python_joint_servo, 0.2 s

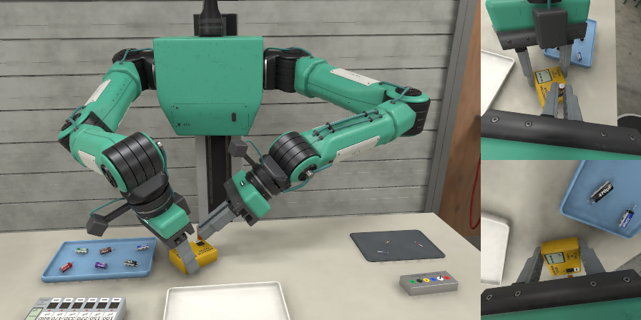R joints 73 2 -57 47 -105 101 89, 718 15 19, -22 26 -94, -75 -66 0, 54. L joints 79 39 -87 90 111 -40 -39, 681 53 54, 20 -77 -61, -97 -25 0, 9. Torso joints 562. Camera 1293 148 407, -94 -5 -33, -5 100 -1
right.servo_j([1.277, 0.030, -0.997, 0.815, -1.829, 1.758, 1.553])
right.gripper.move(0.054)
left.servo_j([1.382, 0.683, -1.519, 1.576, 1.944, -0.700, -0.681])
left.gripper.move(0.009)
torso.move(0.562)

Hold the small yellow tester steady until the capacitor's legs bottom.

right.gripper.move(0.044)
left.servo_j([1.378, 0.684, -1.519, 1.578, 1.942, -0.697, -0.682])
left.gripper.move(0.000)
